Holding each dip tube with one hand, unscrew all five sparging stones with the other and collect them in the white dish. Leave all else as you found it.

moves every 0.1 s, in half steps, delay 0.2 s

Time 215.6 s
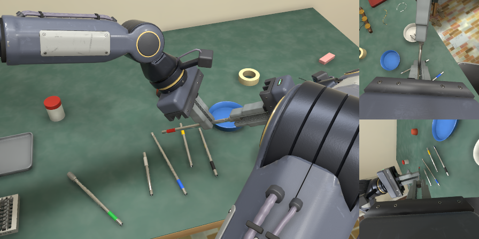C544 R525621375421553532558581510011e531555298 L514630380554584497472515405006e413559349

R499498497600432459500
R499498497599434461500
R501498498601434460500
R501498498600434459500
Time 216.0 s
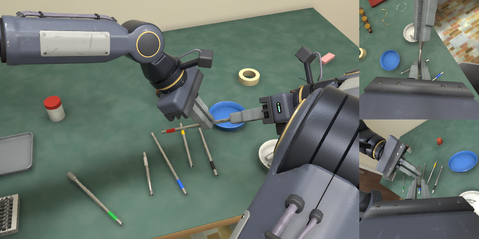C544 R525621375421553532555538574011e534555296 L514630380554584497472515405006e413559349

R501498498600434459500e512508497
R499498497600432459500
R499498497600432459500
R501498498599434461500
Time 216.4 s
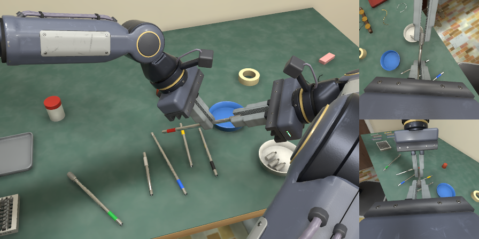C544 R525621375421553532513464592011e537555294 L514630380554584497472515405006e414559349

R501498498600434459500
R501498498601432460500
R501496498600434459500
R500498500601434460500
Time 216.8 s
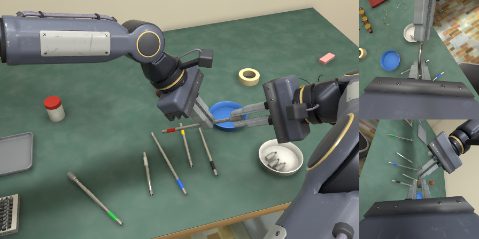C544 R525621375421553532461418541011e541557292 L514630380554584497472515405006e413559349

R501496498600434459500
R501498498600434459500e511510494
R501496498600434459500
R500496500601432460500
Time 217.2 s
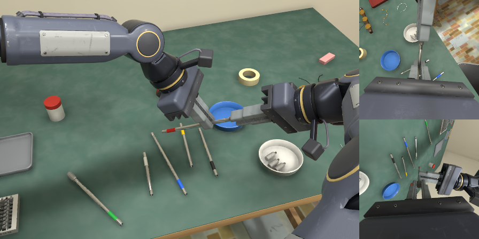C544 R525621375421553532438433459011e544558289 L514630380555584497472515405006e413559349

R500496500599434461500
R501496498600434459500
R499496497601434460500
R499496497600434459500
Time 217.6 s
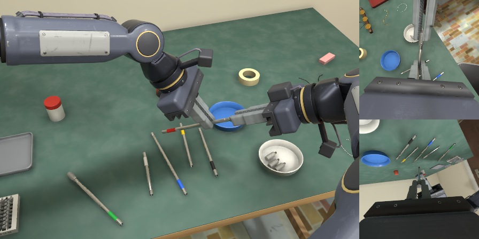C544 R525621375421553531462499407011e547561287 L514630380555584497472515405006e413559349

R501496498599434461500
R501496498599434461500
R501496498593438463500
R499496497562460475500
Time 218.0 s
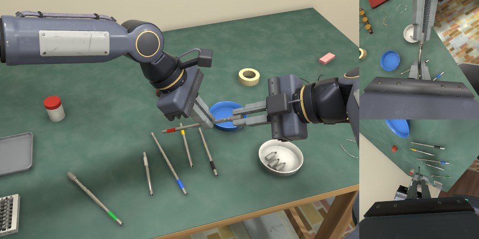C544 R525621375421553532515565426011e551564285 L514630380555584497472515405006e413559349

R499496497524484491500
hold
R501496498500500500500
R501496498500500500510
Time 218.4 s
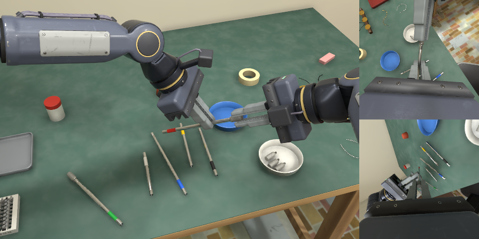C544 R525621375421553532534580451011e552566284 L514630380555584497472515405006e413559349

R501496498500500500508
hold
R499496497
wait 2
R496498498494506504500
